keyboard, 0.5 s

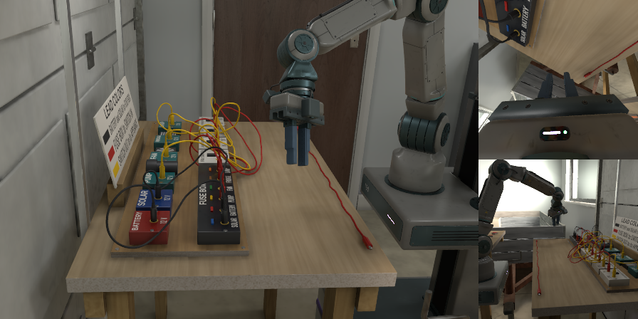R 125 336 879, 1 87 -49, 77 31 56, 22. Base. Camera 1266, 1 36 93, 100 -3 0

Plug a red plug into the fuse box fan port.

> d66 f29 s10 k11 e12 l12
